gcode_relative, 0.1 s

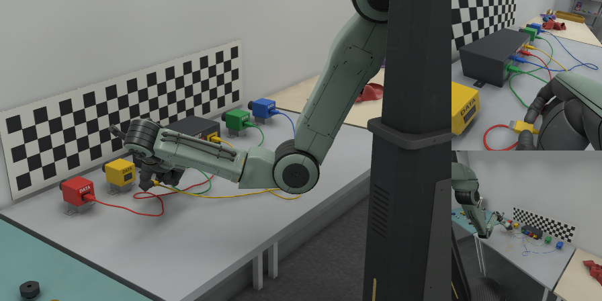R 490 356 43, 39 17 -91, 40 -91 1, 3, tips 23 40 128, 25 70 131, 8 54 76, -14 51 67. Base. Camera -908 787 744, 84 -38 -39, -43 -90 -3

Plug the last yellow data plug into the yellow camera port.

G91 G1 X0.9 Y1.8 Z-1.0 A-0.2 B0.0 C0.3 S0.0
M100 (thumb) 0.0 -3.3 2.1
M100 (index) -0.4 3.5 1.7
M100 (middle) 0.0 0.8 -1.0
M100 (ring) 0.0 1.3 -0.4
